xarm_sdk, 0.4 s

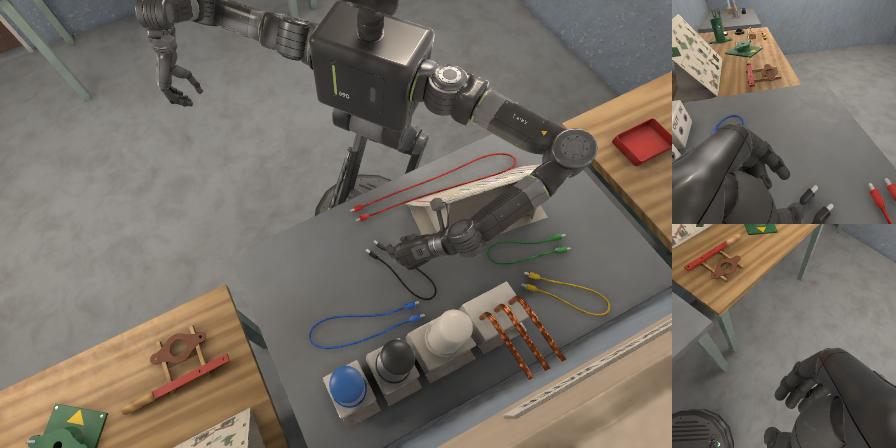R 276 -409 1203, -22 42 -88, 84 -38 -39, 28, tips 15 25 124, 21 69 125, 4 68 125, -12 69 122, -28 71 110. L 350 261 1008, -31 -46 -83, -85 53 2, 15, tips 15 -25 124, 15 -68 126, 6 -44 74, -10 -40 66, -22 -39 60. Base. Camera 777 372 2089, -34 -24 -91, -47 88 -6
right.set_servo_cartesian([275.8, -408.7, 1203.1, -156.1, -15.7, 58.7])
right.set_gripper_position(248)
right.move_thumb(14.6, 25.3, 124.4)
right.move_index(20.8, 68.5, 125.2)
right.move_middle(3.7, 68.0, 125.3)
right.move_ring(-12.5, 69.1, 121.7)
right.move_little(-28.0, 70.9, 109.5)
left.set_servo_cartesian([350.2, 261.3, 1007.9, 178.7, -33.6, -121.3])
left.set_gripper_position(135)
left.move_thumb(14.8, -25.4, 124.1)
left.move_index(15.2, -67.7, 125.7)
left.move_middle(6.2, -43.5, 74.3)
left.move_ring(-9.9, -40.2, 65.7)
left.move_little(-21.7, -39.0, 59.7)
base.move(0.0, 0.0, 0.0)

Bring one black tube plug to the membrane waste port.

right.set_servo_cartesian([275.9, -408.8, 1203.0, -156.0, -15.7, 58.7])
right.set_gripper_position(249)
right.move_thumb(14.6, 25.4, 124.4)
right.move_index(20.8, 68.9, 125.2)
right.move_middle(3.7, 68.0, 125.4)
right.move_ring(-12.4, 69.2, 121.6)
right.move_little(-28.0, 71.1, 109.5)
left.set_servo_cartesian([330.5, 239.7, 924.6, 179.7, -35.9, -127.3])
left.set_gripper_position(136)
left.move_thumb(14.5, -25.7, 124.9)
left.move_index(14.9, -68.2, 125.7)
left.move_middle(6.4, -43.5, 74.8)
left.move_ring(-10.0, -40.4, 66.6)
left.move_little(-21.5, -39.1, 59.7)
